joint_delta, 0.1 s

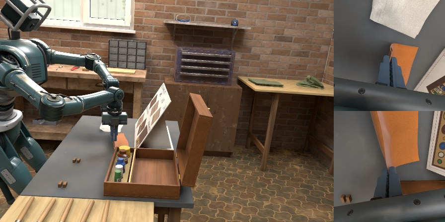R joints 63 41 -68 90 -110 93 129, 499 -217 869, 0 0 -100, 99 11 0, 2. L joints 86 9 -102 79 -92 77 -14, 478 -7 869, 1 1 -100, 99 10 1, 2. Torso joints 396. Base. Camera 521 -1559 1404, 15 95 -28, 99 -14 7

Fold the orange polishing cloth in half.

R465529493552487479525498 L483505483544476481546498 B500500500
